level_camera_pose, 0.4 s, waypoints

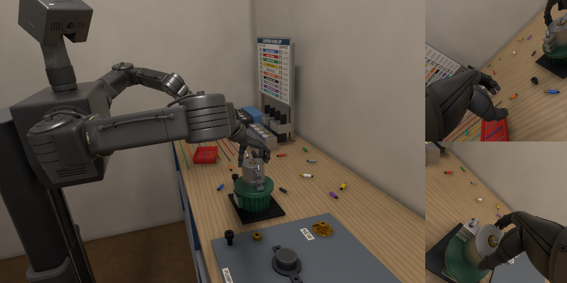R 95 427 855, 0 100 0, 97 0 22, 75, tips 12 -5 105, 20 81 105, 5 84 105, -9 34 55, -18 33 50. L -73 364 1099, 0 100 0, -98 0 -22, 38, tips 12 -14 104, 20 -65 106, 6 -65 106, -9 -34 55, -18 -33 50. Base. Camera 604, -3 37 93, 100 9 0
R524607464500600500597500522075t500500500i500500500m500500500r500500500l500500500 L482591525500600500402500478038t500500500i500500500m500500500r500500500l500500500 B500500500

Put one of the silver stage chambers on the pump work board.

R524609464500600500597500522055t501524502i499489501m500491500r500500498l501500498 Li500499500r500500499l499500499
